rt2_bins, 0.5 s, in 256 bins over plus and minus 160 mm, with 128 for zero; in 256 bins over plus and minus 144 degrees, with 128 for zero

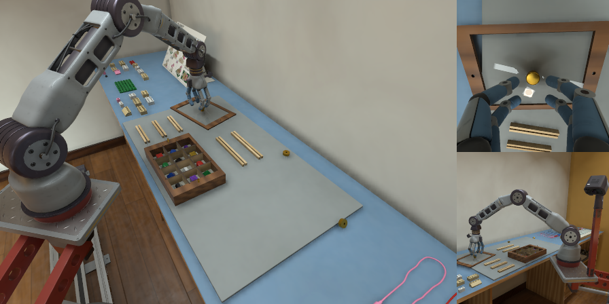R 954 -226 821, 0 0 -100, -55 -84 0, 42, tips 18 -29 147, 18 29 147, -18 29 147, -18 -29 147. Base. Camera -75 -573 1402, 76 15 -63, 19 -98 0

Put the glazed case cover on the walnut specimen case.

0 128 127 116 128 128 128 193 128 134 128 128 123 128 128 122 128 128 133 128 128 128 128
